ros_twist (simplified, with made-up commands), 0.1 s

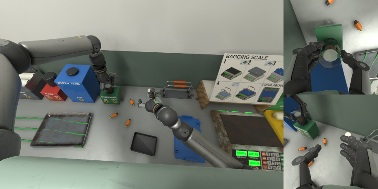R 496 -1 961, 73 39 -56, 48 -88 0, 52, tips 0 -36 145, 23 34 146, 0 34 146, -23 34 146. L 609 262 923, 0 0 -100, -98 22 0, 51, tips 0 34 144, 23 -26 146, 0 -35 147, -23 -27 146. Base. Head 3 54. Camera 127 4 1515, 59 3 -81, 5 -100 0

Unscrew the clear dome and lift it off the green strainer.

right_twist: {linear: {x: 0.000, y: 0.000, z: 0.000}, angular: {x: 0.00, y: 0.00, z: 0.00}}
right_gripper: {position: 0.052}
right_thumb: {thumb_x: 0.000, thumb_y: 0.000, thumb_z: 0.000}
right_index: {index_x: 0.000, index_y: 0.000, index_z: 0.000}
right_middle: {middle_x: 0.000, middle_y: 0.000, middle_z: 0.000}
right_ring: {ring_x: 0.000, ring_y: 0.000, ring_z: 0.000}
left_twist: {linear: {x: 0.001, y: -0.003, z: 0.009}, angular: {x: 0.02, y: 0.01, z: 2.12}}
left_gripper: {position: 0.037}
left_thumb: {thumb_x: 0.000, thumb_y: 0.140, thumb_z: 0.040}
left_index: {index_x: 0.000, index_y: -0.039, index_z: 0.020}
left_middle: {middle_x: 0.000, middle_y: -0.099, middle_z: 0.020}
left_ring: {ring_x: 0.000, ring_y: -0.059, ring_z: 0.020}
cmd_vel: {linear: {x: 0.000, y: 0.000}, angular: {z: 0.00}}
head: {pan: 0.00, tilt: 0.00}
